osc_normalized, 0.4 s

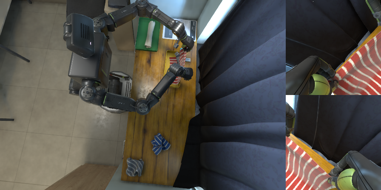R 634 19 936, -3 14 -99, 99 11 -1, 0, tips 14 42 125, 19 52 126, 3 49 125, -13 47 122, -28 49 109. L 644 214 923, 1 4 -100, -98 22 0, 0, tips 16 -46 122, 22 -56 126, 4 -53 124, -13 -49 122, -27 -51 110. Base. Camera 367 -360 1922, -2 20 -98, 100 8 0

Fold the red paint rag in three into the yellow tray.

[0.007, -0.003, -0.009, 0.000, 0.000, 0.000, 1.00, 0.000, 0.000, 0.000, 0.000, 0.000, 0.000, 0.000, 0.000, 0.000, 0.000, 0.000, 0.000, 0.000, 0.000, 0.000, 0.005, -0.001, -0.010, 0.000, 0.000, 0.000, 1.00, 0.000, 0.000, 0.000, 0.000, 0.000, 0.000, 0.000, 0.000, 0.000, 0.000, 0.000, 0.000, 0.000, 0.000, 0.000, 0.000, 0.000, 0.000]
